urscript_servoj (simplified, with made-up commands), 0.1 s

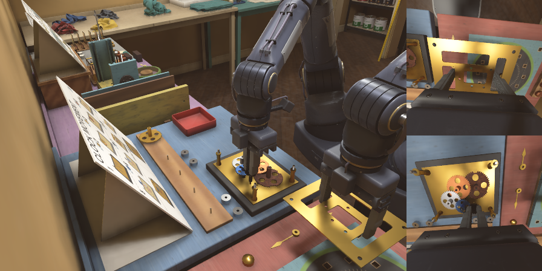R joints -43 41 -22 85 -5 64 27, 478 -19 76, 0 0 -100, -1 100 0, 11. L joints -44 22 -45 101 -5 63 4, 431 209 104, 0 0 -100, -1 100 0, 88. Torso joints 453. Base. Camera 835 442 553, -38 -74 -55, -87 48 -5
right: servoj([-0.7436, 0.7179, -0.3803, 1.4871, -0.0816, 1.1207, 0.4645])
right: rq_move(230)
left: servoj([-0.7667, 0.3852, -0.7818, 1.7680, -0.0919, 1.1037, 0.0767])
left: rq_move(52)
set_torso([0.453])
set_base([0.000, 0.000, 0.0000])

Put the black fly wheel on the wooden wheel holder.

right: servoj([-0.7600, 0.6843, -0.3808, 1.4312, -0.0874, 1.2146, 0.4688])
right: rq_move(254)
left: servoj([-0.7683, 0.3830, -0.7822, 1.7668, -0.0928, 1.1065, 0.0775])
left: rq_move(75)
set_base([0.000, 0.000, -0.0005])
